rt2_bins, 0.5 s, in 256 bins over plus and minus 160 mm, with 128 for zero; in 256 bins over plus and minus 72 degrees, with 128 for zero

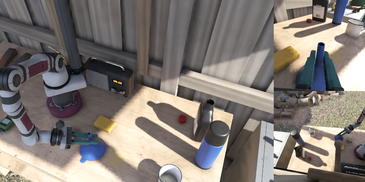R 299 86 80, 20 92 -35, 98 -21 -1, 18. Camera 836 57 954, -62 25 -74, 36 93 1

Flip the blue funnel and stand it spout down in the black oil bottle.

0 145 136 179 133 141 125 215
